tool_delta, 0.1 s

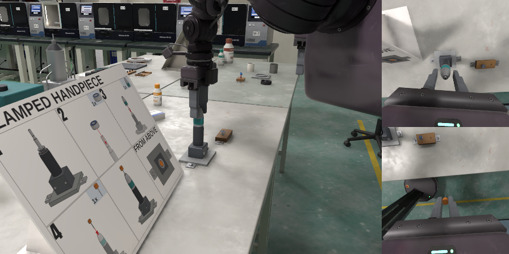R 321 178 976, 0 100 -1, 34 0 94, 14. L 22 260 830, 0 100 -1, 48 1 88, 38. Base. Camera 395, 0 34 94, 100 -1 0

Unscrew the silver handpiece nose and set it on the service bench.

R500500500500500500486 L500500522499501511500 B500500500
